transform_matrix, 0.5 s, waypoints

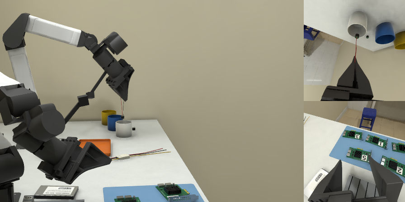R 290 -330 123, 74 23 -63, 44 -88 20, 75. L 404 343 137, 63 25 -73, -35 94 1, 0. Camera 261 -1464 478, 13 97 -19, 99 -13 1
right matrix: 0.508 0.438 0.742 0.290 0.422 -0.877 0.229 -0.330 0.751 0.197 -0.631 0.123; gripper: 0.075
left matrix: -0.689 -0.353 0.633 0.404 -0.252 0.935 0.248 0.343 -0.679 0.012 -0.734 0.137; gripper: 0.000

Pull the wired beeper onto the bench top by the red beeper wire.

left matrix: -0.714 -0.263 0.649 0.425 -0.176 0.964 0.198 0.286 -0.678 0.027 -0.734 0.127
